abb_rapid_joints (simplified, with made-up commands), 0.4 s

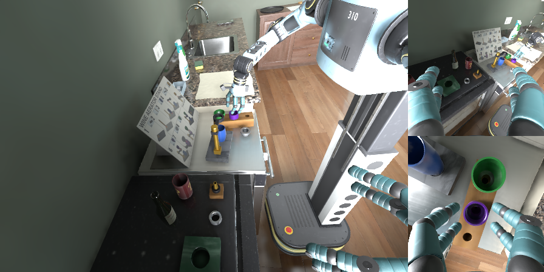R joints 21 60 -50 120 44 -72 127, 408 -230 108, 25 7 -97, 26 -96 0, 49, tips 19 -33 131, 19 33 131, -19 33 131, -19 -33 131. L joints -35 42 71 106 -57 93 -144, 323 466 400, 64 -68 -36, -69 -71 11, 112, tips 19 66 131, 19 -66 131, -19 -66 131, -19 66 131. Torso joints 869. Base. Camera 470 578 677, 11 -73 -67, -99 -1 -15
T_ROB_R: MoveAbsJ [21.1,60.5,-50.2,120.4,44.3,-71.6,127.1], v10, fine, tool0;
T_ROB_R: g_MoveTo 49.4;
T_ROB_R: Set_thumb [18.9,-32.7,131.2];
T_ROB_R: Set_index [18.6,33.0,130.7];
T_ROB_R: Set_middle [-18.6,32.8,131.0];
T_ROB_R: Set_ring [-18.6,-32.9,130.9];
T_ROB_L: MoveAbsJ [-35.5,41.7,71.1,105.6,-57.2,93.1,-143.8], v10, fine, tool0;
T_ROB_L: g_MoveTo 111.7;
T_ROB_L: Set_thumb [18.6,66.1,131.0];
T_ROB_L: Set_index [18.6,-66.2,131.0];
T_ROB_L: Set_middle [-18.6,-66.2,131.0];
T_ROB_L: Set_ring [-18.6,66.2,131.0];
Set_torso [869.4];
Set_base [0.0,0.0,0.0];

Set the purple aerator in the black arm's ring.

T_ROB_R: MoveAbsJ [20.2,59.4,-51.0,118.4,42.6,-69.9,126.8], v20, fine, tool0;
T_ROB_R: g_MoveTo 49.6;
T_ROB_R: Set_thumb [18.9,-32.9,131.2];
T_ROB_R: Set_index [18.6,33.3,130.8];
T_ROB_R: Set_middle [-18.6,32.6,131.0];
T_ROB_R: Set_ring [-18.6,-32.7,130.9];
Set_base [0.0,-0.1,0.0];
